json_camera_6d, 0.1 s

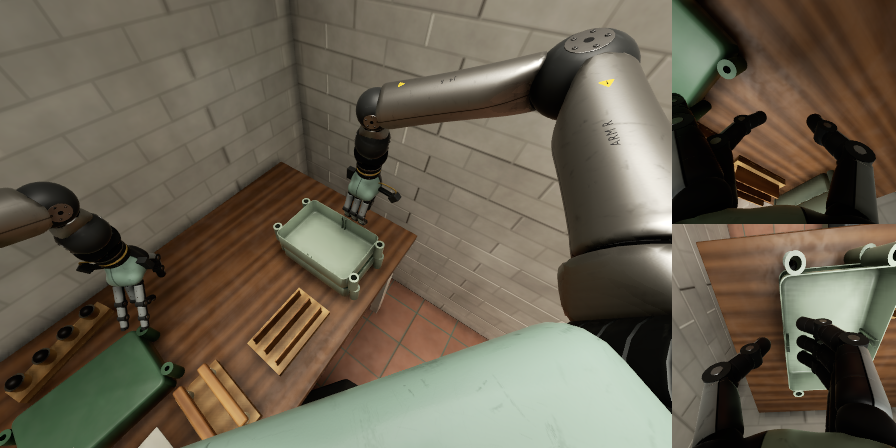R 76 -37 741, -1 61 79, -61 63 -49, 30, tips 0 -25 145, 23 23 146, 0 23 146, -23 23 146. L -463 158 663, 0 60 80, -3 -80 60, 47, tips 0 36 145, 23 -103 129, 0 -28 146, -23 -103 129. Base. Camera 754, 0 -61 -79
{"right": {"position": [0.076, -0.037, 0.741], "rotation": [0.794, 0.486, -0.366, -0.608, 0.627, -0.487], "gripper": 0.030, "thumb": [0.000, -0.025, 0.145], "index": [0.023, 0.023, 0.146], "middle": [0.000, 0.023, 0.146], "ring": [-0.023, 0.023, 0.146]}, "left": {"position": [-0.463, 0.158, 0.663], "rotation": [-0.999, 0.029, -0.018, -0.035, -0.796, 0.604], "gripper": 0.047, "thumb": [0.000, 0.036, 0.145], "index": [0.023, -0.103, 0.129], "middle": [0.000, -0.028, 0.146], "ring": [-0.023, -0.103, 0.129]}, "base": [0.000, 0.000, 0.000]}

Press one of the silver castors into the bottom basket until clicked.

{"right": {"position": [0.076, -0.036, 0.741], "rotation": [0.794, 0.485, -0.366, -0.608, 0.627, -0.487], "gripper": 0.030, "thumb": [0.000, -0.025, 0.145], "index": [0.023, 0.023, 0.146], "middle": [0.000, 0.023, 0.146], "ring": [-0.023, 0.023, 0.146]}, "left": {"position": [-0.510, 0.177, 0.658], "rotation": [-0.991, 0.101, -0.084, -0.131, -0.790, 0.599], "gripper": 0.051, "thumb": [0.000, 0.036, 0.145], "index": [0.023, -0.104, 0.129], "middle": [0.000, -0.034, 0.147], "ring": [-0.023, -0.103, 0.129]}, "base": [0.000, 0.000, 0.000]}
